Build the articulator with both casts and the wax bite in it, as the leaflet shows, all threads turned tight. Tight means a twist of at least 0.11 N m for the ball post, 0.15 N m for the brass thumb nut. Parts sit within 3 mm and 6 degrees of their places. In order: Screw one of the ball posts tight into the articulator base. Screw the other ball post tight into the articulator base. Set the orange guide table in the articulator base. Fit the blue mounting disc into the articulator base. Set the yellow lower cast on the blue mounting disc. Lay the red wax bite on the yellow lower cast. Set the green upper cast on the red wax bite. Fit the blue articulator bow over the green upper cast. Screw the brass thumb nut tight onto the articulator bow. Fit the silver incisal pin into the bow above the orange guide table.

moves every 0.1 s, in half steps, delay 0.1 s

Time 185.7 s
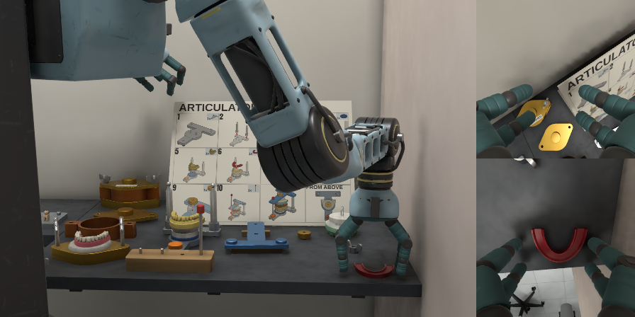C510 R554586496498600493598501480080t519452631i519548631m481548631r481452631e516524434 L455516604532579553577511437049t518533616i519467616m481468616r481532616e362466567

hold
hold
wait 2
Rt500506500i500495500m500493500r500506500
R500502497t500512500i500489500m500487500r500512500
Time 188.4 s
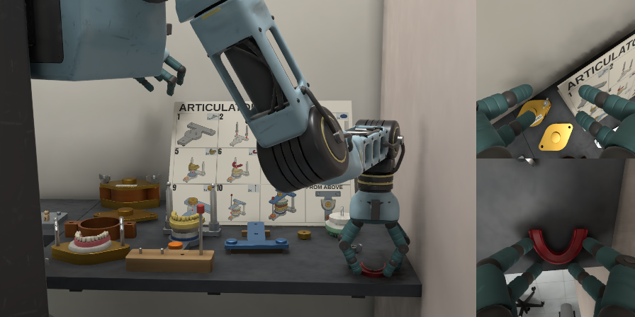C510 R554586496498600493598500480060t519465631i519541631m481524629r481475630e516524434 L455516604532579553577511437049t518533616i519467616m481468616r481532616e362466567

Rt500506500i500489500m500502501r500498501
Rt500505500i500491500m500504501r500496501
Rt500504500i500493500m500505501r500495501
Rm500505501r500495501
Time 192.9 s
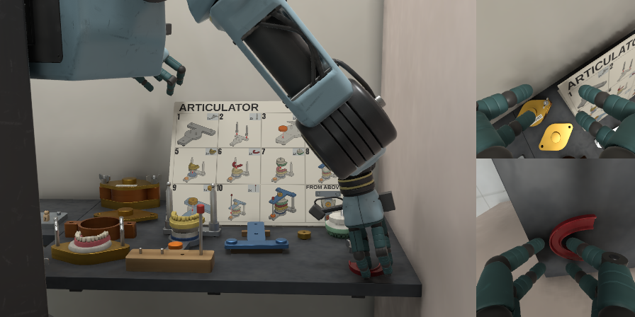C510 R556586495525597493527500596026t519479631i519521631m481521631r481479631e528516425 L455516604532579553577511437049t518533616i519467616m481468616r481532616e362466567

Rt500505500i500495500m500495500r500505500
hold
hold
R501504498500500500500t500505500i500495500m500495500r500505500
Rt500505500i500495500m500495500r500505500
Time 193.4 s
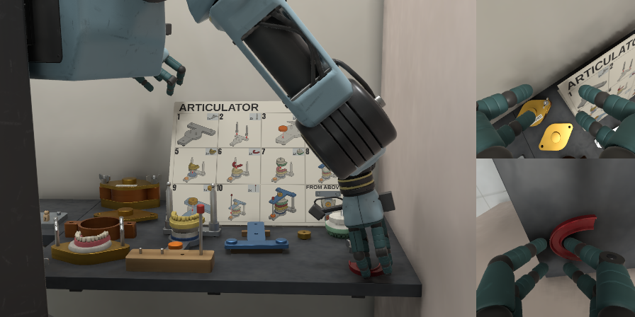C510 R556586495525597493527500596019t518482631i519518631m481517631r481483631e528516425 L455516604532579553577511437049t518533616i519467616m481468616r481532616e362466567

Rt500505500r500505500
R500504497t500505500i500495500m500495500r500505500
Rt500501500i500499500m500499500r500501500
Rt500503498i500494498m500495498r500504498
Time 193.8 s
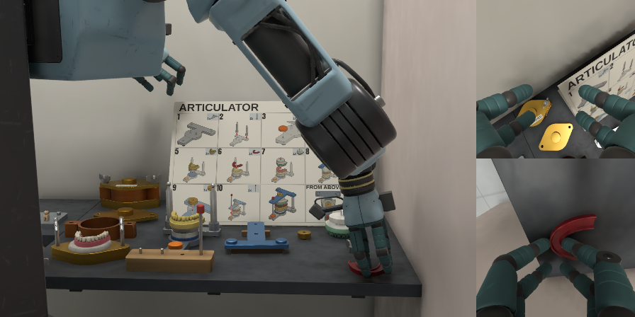C510 R556585495524597493527500596013t518486631i519515631m481513631r481488631e528516425 L455516604532579553577511437049t518533616i519467616m481468616r481532616e362466567

Rt500505497i500491496m500494497r500506497
Rt500505498
Rt500505499i500491497m500495498r500505498
hold
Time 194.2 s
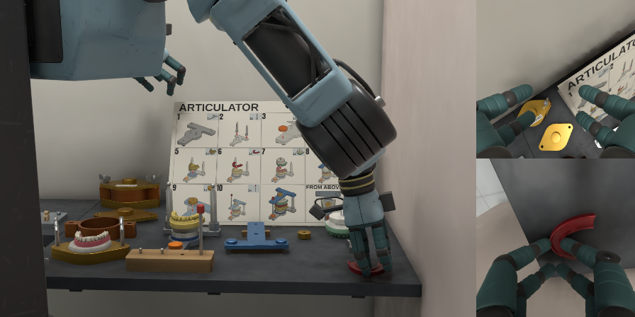C510 R556586495524597493527500596010t518487630i519513630m481507629r481493629e528516425 L455516604532579553577511437049t518533616i519467616m481468616r481532616e362466567

hold
hold
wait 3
R498502496
R498500496
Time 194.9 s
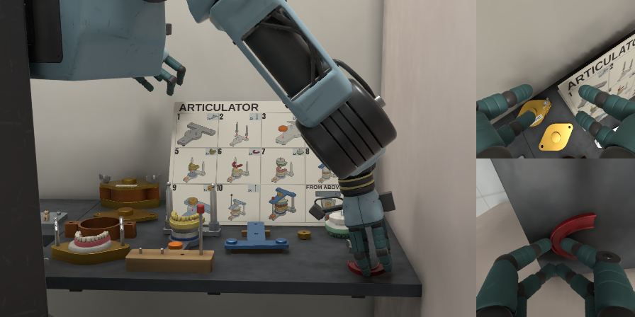C510 R556586495524597493527500596010t518488631i519514631m481507629r481493629e528516425 L455516604532579553577511437049t518533616i519467616m481468616r481532616e362466567

R500498497
R500496497
R500494497
R500492497t500503499i500495498m500500501r500500501
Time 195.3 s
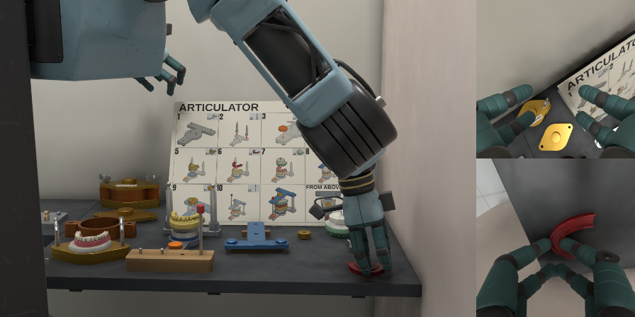C510 R556585495524597493527500596007t518488631i519512630m481507629r481493629e528516425 L455516604532579553577511437049t518533616i519467616m481468616r481532616e362466567

R500492497i500497499m500501500
R500494497t500501500i500498500m500499500r500501500
Rm500499500
hold
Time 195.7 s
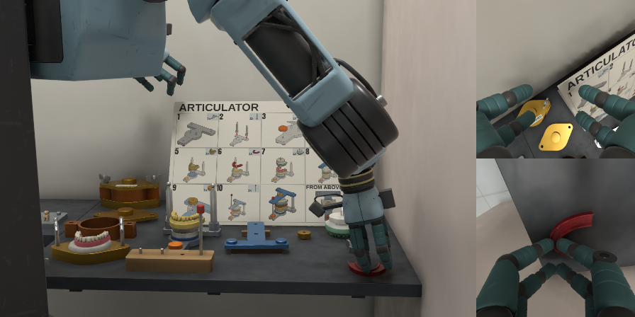C510 R556584495524597493527500596002t518491630i519508629m481508629r481493630e528516425 L455516604532579553577511437049t518533616i519467616m481468616r481532616e362466567

Rt500499501i500502501m500502501r500499501
Ri500503502m500503502r500497502
Rt500501500i500500501m500499500r500501500
Rt501500500i500501501m500501501r500498501
R499492502500500503500
R497482503502498507500
R495478509503496513500
R494484513505496519500t499500500m500501500
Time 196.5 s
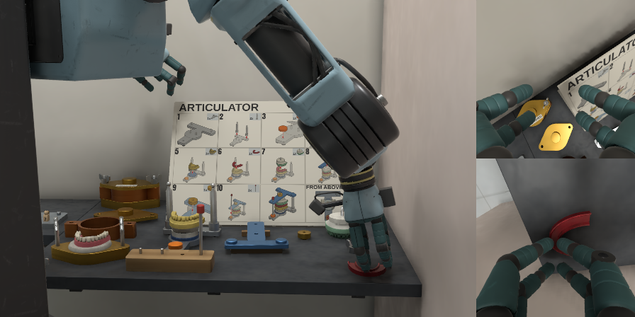C510 R556583495523597493527500596003t519490631i519509631m481509631r481491631e528516425 L455516604532579553577511437049t518533616i519467616m481468616r481532616e362466567

R492492516507494524500
R492496519507494526500
R492498519507494526500
R493498518507494524500
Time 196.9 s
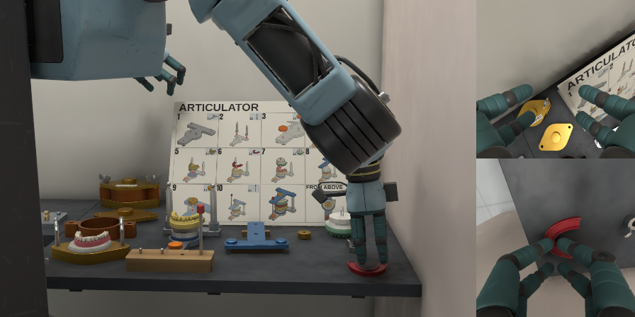C510 R554581498512599497524500597003t518490631i519509631m481510631r481490631e529515426 L455516604532579553577511437049t518533616i519467616m481468616r481532616e362466567

R494500513506496518500
hold
hold
hold
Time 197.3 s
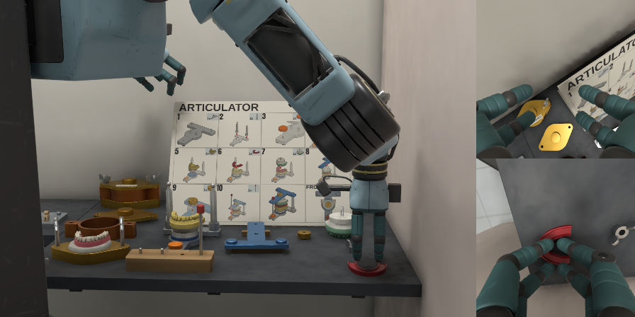C510 R553581501500600500521500598003t518490631i519509631m481510631r481490631e529515428 L455516604532579553577511437049t518533616i519467616m481468616r481532616e362466567

hold
Rt500495502i500505502m500505502r500495502
Rt500483505i500519505m500519505r500480505
Rt500466505i500540504m500533505r500463504
Rt500457501i500543501m500543502r500457501
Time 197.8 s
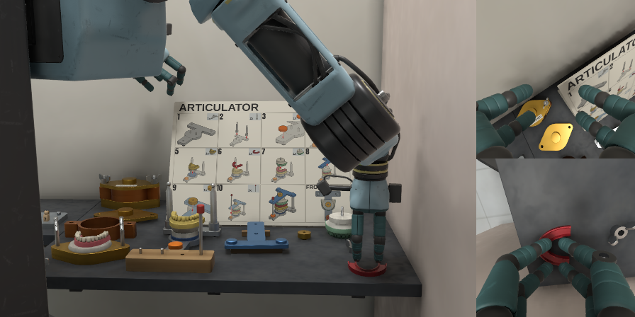C510 R553581501500600500521500598022t518481634i519518634m481519634r481481634e529515428 L455516604532579553577511437049t518533616i519467616m481468616r481532616e362466567

Ri500535498m500540497r500466498
Rt501480497i500524496m500529495r500476496
Rt501486496i500516496r500484496
Rm500508497
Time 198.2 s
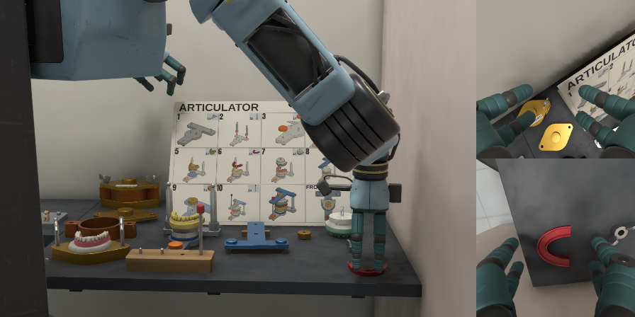C510 R553581501500600500521500598101t518442634i519559634m481561633r481442634e529515428 L455516604532579553577511437049t518533616i519467616m481468616r481532616e362466567

Rt500496498i500502498m500501498r500497498
Rt500510499i500490499m500490499r500509499
hold
R500500497t500510499i500489499m500489499r500510499
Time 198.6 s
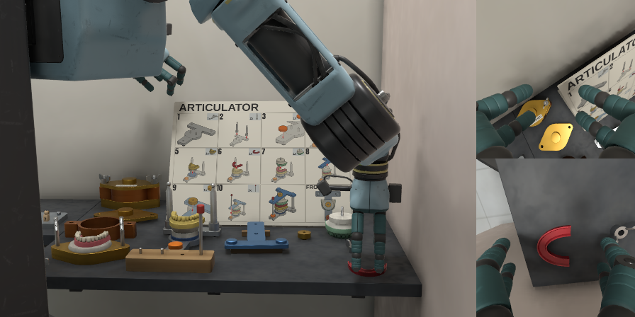C510 R553581501500600500521500598108t519438632i519562632m481563631r481438632e529515428 L455516604532579553577511437049t518533616i519467616m481468616r481532616e362466567

R500502497t500510499i500489499m500489499r500510499
Rt500512497i500489498m500489499r500511500
R498502499t500512492i500488492m500488493r500512494
R498502499t500514486i500485486m500486487r500512488
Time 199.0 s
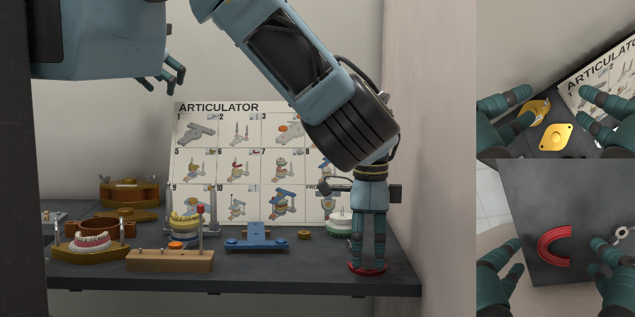C510 R553582501500600500521500598080t519453630i519548631m481549631r481451631e529515428 L455516604532579553577511437049t518533616i519467616m481468616r481532616e362466567

R498502499t500506491i500494491m500493491r500510488
Rt500505493i500495492m500494492r500505492
R498502499t500500499i500500499m500499498r500502497
Rt500503499i500496499m500496499r500503500
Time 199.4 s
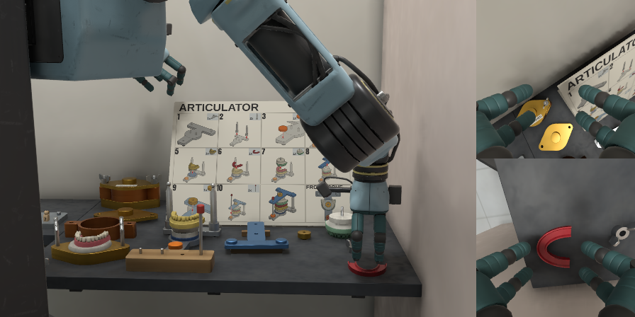C510 R553582501500600500521500598056t519464619i519537620m481537621r481463620e529515429 L455516604532579553577511437049t518533616i519467616m481468616r481532616e362466567

R500502497t499500500i500499500m500501500r500500499
R500502497t500503499i500496499m500496499r500504499
R500502497t500503499i500495499m500495499r500505499
Ri500495499r500505499
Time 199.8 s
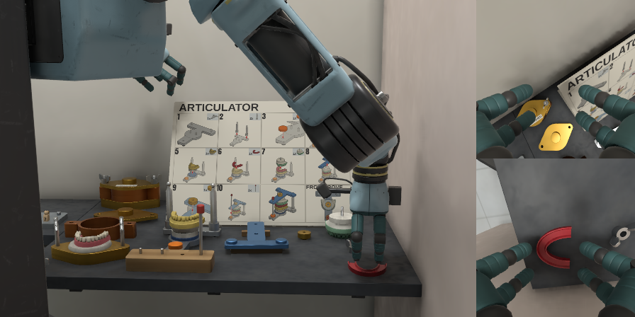C510 R553583501500600500521500598052t518466618i519534619m481535619r481465619e529515429 L455516604532579553577511437049t518533616i519467616m481468616r481532616e362466567

R498502499t500499500i500502500m500502500r500498500
Rt500498500i500502499m500502498r500498498
R500502497
R500502497
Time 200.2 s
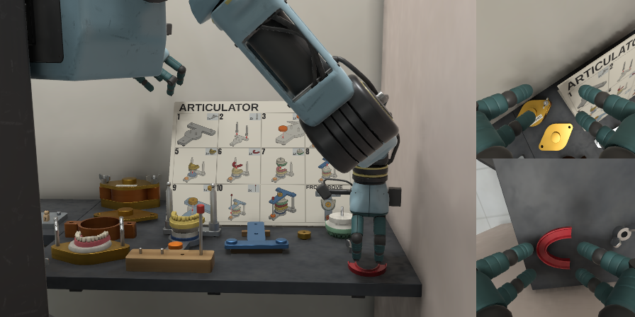C510 R553583501500600500521500598049t519467617i519533618m481533619r481467619e529515429 L455516604532579553577511437049t518533616i519467616m481468616r481532616e362466567

R500502497500502500500i500501499
R500508497
R498516499
R498522499
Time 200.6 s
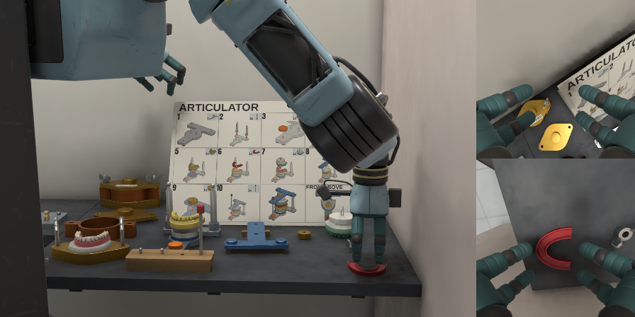C510 R553584501500600500522500598051t519466617i519534617m481534617r481466617e529515429 L455516604532579553577511437049t518533616i519467616m481468616r481532616e362466567

R498524499
R500526497
R498526496
R500520497
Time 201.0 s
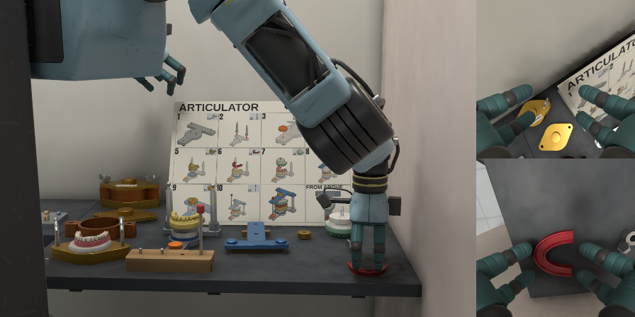C510 R553588501500600500522500597051t519466617i519534617m481534617r481466617e528516430 L455516604532579553577511437049t518533616i519467616m481468616r481532616e362466567

R498510499
hold
hold
R498502499t500503497i500496497m500496497r500504497
R497504497t500506495i500494495m500494495r500506495
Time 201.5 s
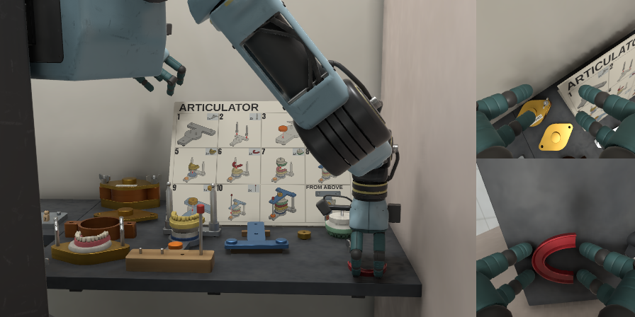C510 R553590501500600500522500597051t519467617i519534617m481534617r481466617e527516431 L455516604532579553577511437049t518533616i519467616m481468616r481532616e362466567

R497506497i500494495
R498506499t500504496i500496496m500496496r500504496
Rt500503497i500497497m500497497r500501499
Rt500501500i500498500m500498500r500502500
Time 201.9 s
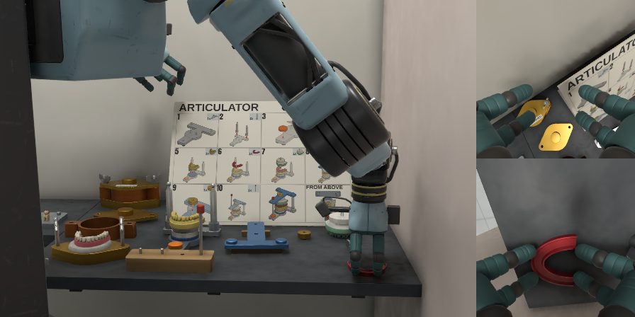C510 R553591501500600500522500597040t519472612i519528612m481528612r481472613e527517431 L455516604532579553577511437049t518533616i519467616m481468616r481532616e362466567

Rt500502500i500496499m500496499r500505499
R500500497i500496499r500506498
Rm500495499
R500498497
R500496497
Rr500504499
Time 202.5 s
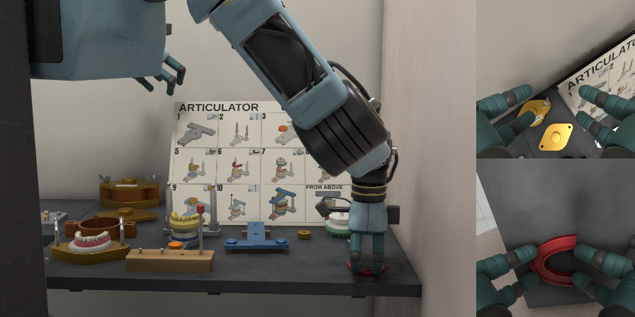C510 R553591501500600500522500598037t519474612i519526612m481527612r481473612e527517431 L455516604532579553577511437049t518533616i519467616m481468616r481532616e362466567

R500496497t500503498i500496498m500496498r500504498
Ri500496498m500497498r500504498
R500496497t500503498i500495498m500496498r500505497
R500494497i500495497m500496497
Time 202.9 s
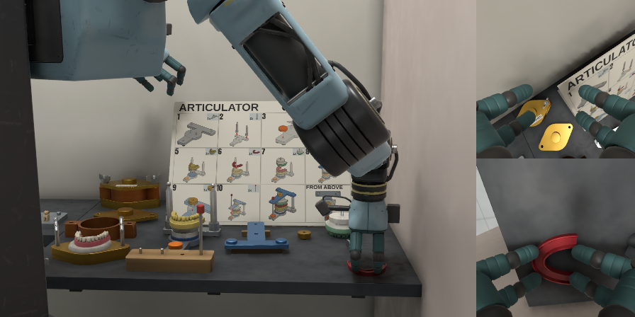C510 R553590501500600500522500598034t519475611i519525611m481524611r481475611e527517431 L455516604532579553577511437049t518533616i519467616m481468616r481532616e362466567

hold
R500494497
hold
hold
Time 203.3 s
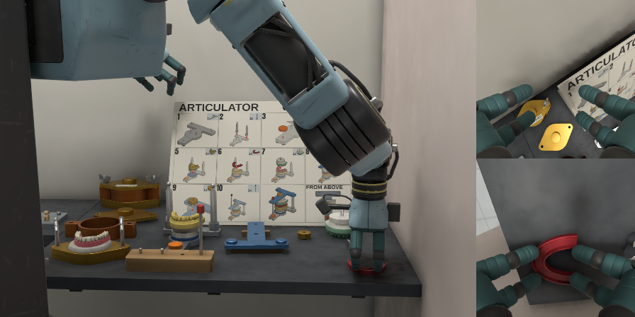C510 R553590501500600500522500597033t519475611i519525610m481524610r481475611e527516430 L455516604532579553577511437049t518533616i519467616m481468616r481532616e362466567

hold
R498498499
R498496499
R498494499
R500494497
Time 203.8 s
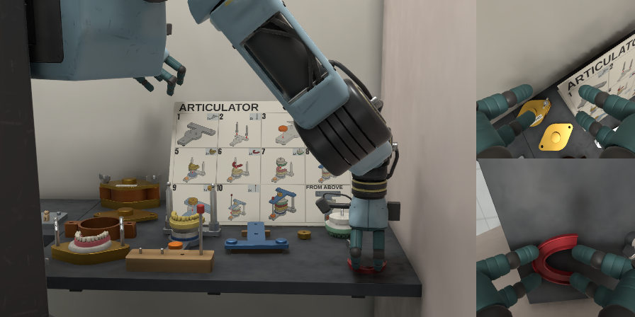C510 R553589501500600500522500597034t519475611i519525610m481524610r481475611e527516430 L455516604532579553577511437049t518533616i519467616m481468616r481532616e362466567

R500494497
R500494497
R498492499
hold
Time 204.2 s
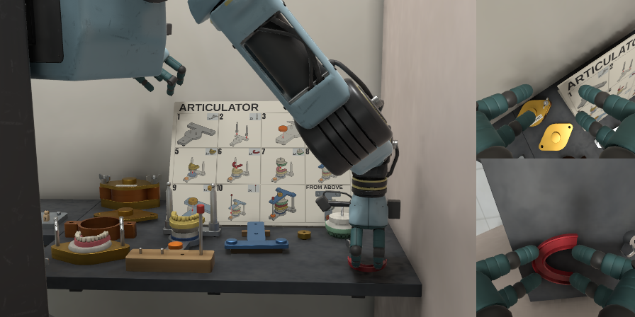C510 R553588501500600500522500598034t519475611i519525610m481524610r481475611e528516430 L455516604532579553577511437049t518533616i519467616m481468616r481532616e362466567

hold
hold
R500498497
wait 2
R483488502
R465474508
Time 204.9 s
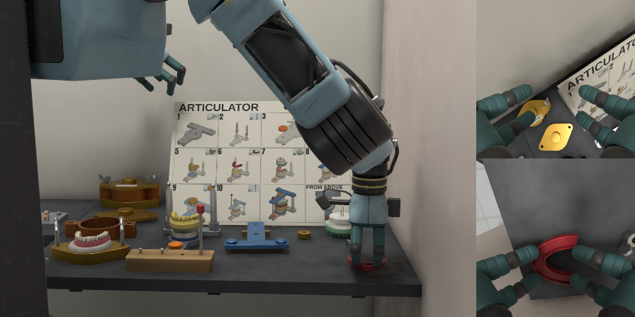C510 R553588501500600500522500597034t519475611i519525610m481524610r481475611e528516430 L455516604532579553577511437049t518533616i519467616m481468616r481532616e362466567

R432456517
R407446525
R385438530502498501500
R376434535
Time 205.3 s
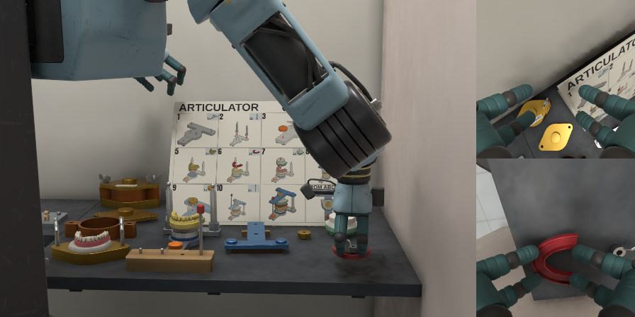C510 R544582503501600500522500598034t519475611i519525610m481524610r481475611e527517429 L455516604531579553577511437049t518533616i519467616m481468616r481532616e362466567

R370432536500496503500
R368430534
R370430536
R370430536500498503500
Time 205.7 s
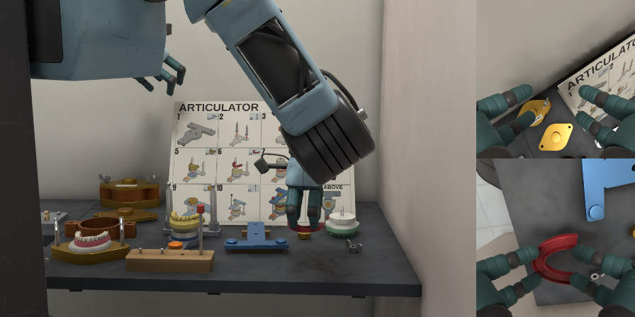C510 R524571509500600501521499598033t519475611i519525610m481524610r481475611e523520432 L455516604531579553577511437049t518533616i519467616m481468616r481532616e362466567

R369432537502496501500
R367434539
R366440543
R367450549500498503500
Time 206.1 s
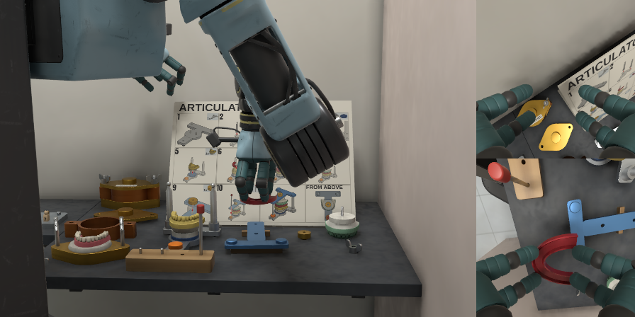C510 R502560515500600501519499598033t519475611i519525610m481524610r481475611e516523441 L455516604531579553577511437049t518533616i519467616m481468616r481532616e362466567

R368464557
R371480565
R381508576502498501500
R400536581
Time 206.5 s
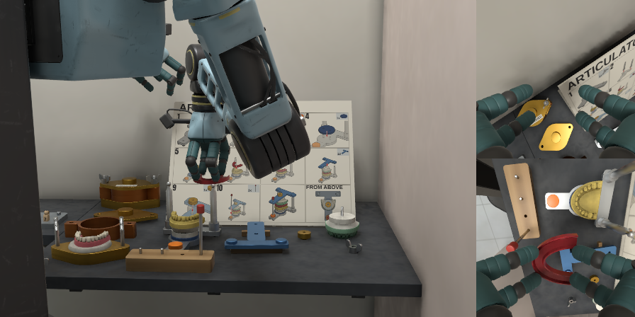C510 R480554525499600501518499598033t519475611i519525610m481524610r481475611e505523456 L455516604531579553577511437049t518533616i519467616m481468616r481532616e362466567

R439568577502496501500
R481590564503496503500
R506590543
R514574524e504492511
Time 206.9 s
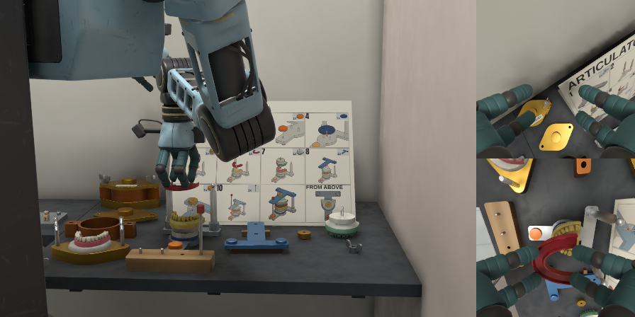C510 R468562538499600500517500599033t519475611i519525610m481524610r481475611e495519467 L455516604532579553577511437049t518533616i519467616m481468616r481532616e362466567

R511546509e511494506
hold
R503508497503500500500
hold
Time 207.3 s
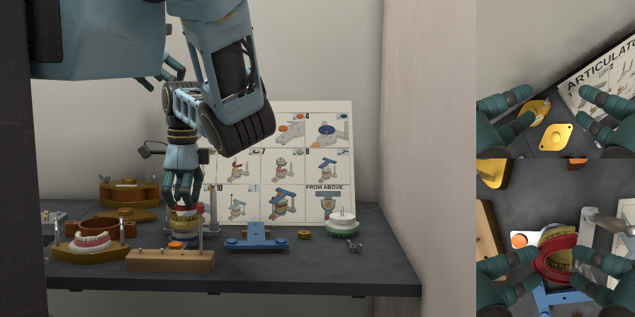C510 R469572541498600501516499599033t519475611i519525610m481524610r481475611e496518468 L455516604532579553577511437049t518533616i519467616m481468616r481532616e362466567

hold
hold
hold
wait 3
R503500497
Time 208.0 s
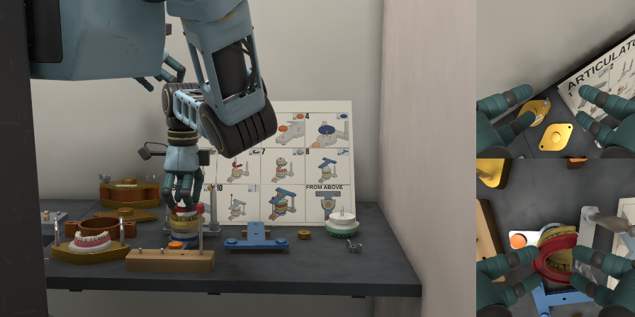C510 R469572541499600502516498599033t519475611i519525610m481524610r481475611e496518468 L455516604532579553577511437049t518533616i519467616m481468616r481532616e362466567

R503504497500500503500
R503508497
R500512497
R500512497
R498512496
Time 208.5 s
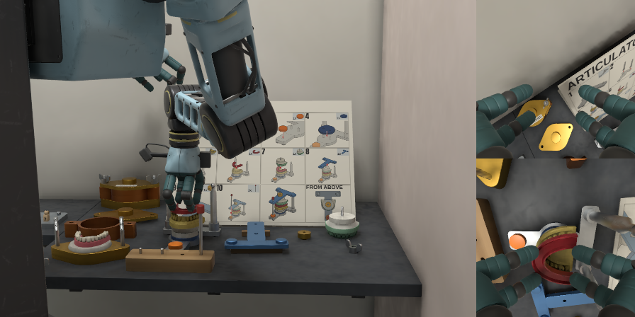C510 R470573541498600502516498599033t519475611i519525610m481524610r481475611e496518468 L455516604532579553577511437049t518533616i519467616m481468616r481532616e362466567

R500510497
R500510497
hold
hold
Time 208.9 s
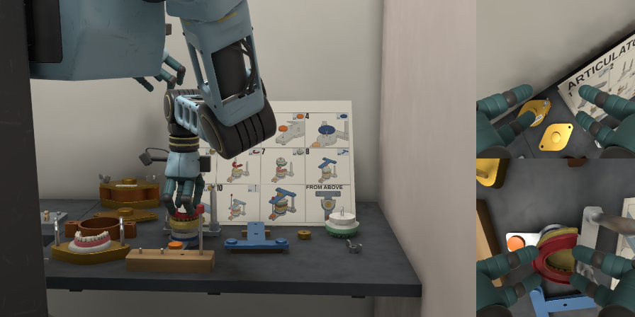C510 R469575541498600502516499599033t519475611i519525610m481524610r481475611e496518468 L455516604532579553577511437049t518533616i519467616m481468616r481532616e362466567

Ri500494497m500496499
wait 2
Rt500501500i500497499m500498500r500503499
Rt500500501i500501500m500500499r500501500
Rt500499501i500501501m500502500r500499501
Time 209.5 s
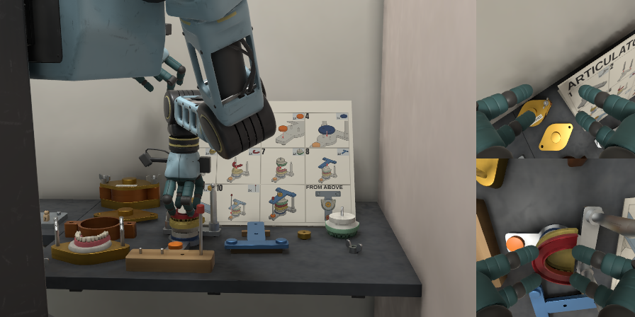C510 R469576541498600502516498599034t519475611i519525610m481524610r481475610e496518468 L455516604532579553577511437049t518533616i519467616m481468616r481532616e362466567

Rt500497503i500502503m500503502r500497503
Rt500490507i500508507m500511508r500490508
Rt500488507i500509506m500512508r500488508
Rt500493504i500511507m500512508r500490506
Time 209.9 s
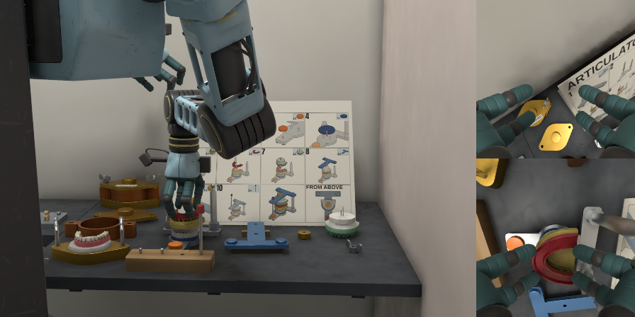C510 R469576541497600502516498599042t519469616i519527613m481529614r481471615e496518468 L455516604532579553577511437049t518533616i519467616m481468616r481532616e362466567

Rt500499500m500504503r500497501
Ri500502501m500499500r500501499
Rt500502499i500499499m500497498
hold
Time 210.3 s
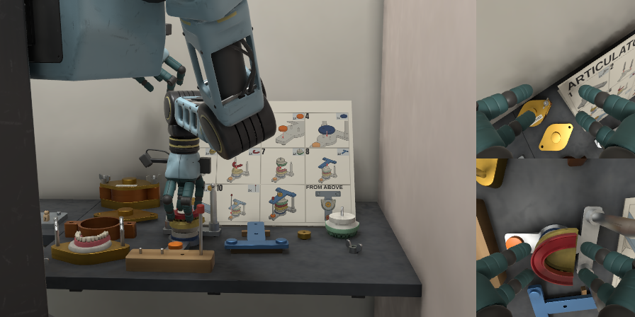C510 R469576541497600502516498599054t519466617i519535618m481535618r481465618e496518468 L455516604532579553577511437049t518533616i519467616m481468616r481532616e362466567

hold
R500484497
R500468497
R500456497
R500458497
